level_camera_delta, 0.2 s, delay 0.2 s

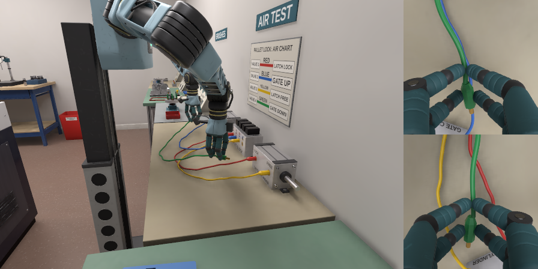R 52 329 722, -1 100 0, 40 0 92, 0, tips 19 -6 132, 19 9 131, -19 11 130, -19 -14 130. L -51 335 1211, 0 100 0, -62 0 79, 0, tips 18 2 130, 19 -14 130, -19 -16 130, -19 10 129. Base. Camera 418, 0 33 94, 100 0 0

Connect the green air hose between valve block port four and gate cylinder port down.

R527500589500460499501t500521488i500470482m500473485r500526486 L552496492500539500499t500484490i500526487m500527486r500475486 B500500500
